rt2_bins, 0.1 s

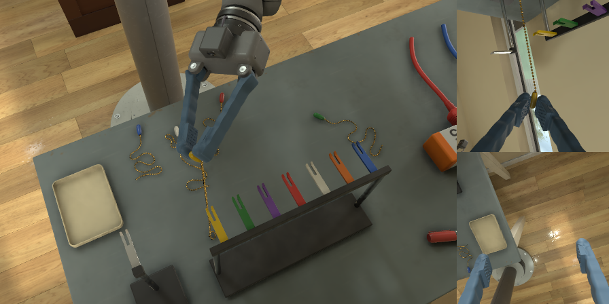R 460 -624 287, 0 0 -100, -42 -91 0, 124. L 674 -297 279, 50 -84 -21, 84 41 36, 8. Camera 882 -420 732, -35 30 -89, 66 76 0

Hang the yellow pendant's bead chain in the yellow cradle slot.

0 128 128 128 128 128 128 0 129 128 113 107 140 129 237
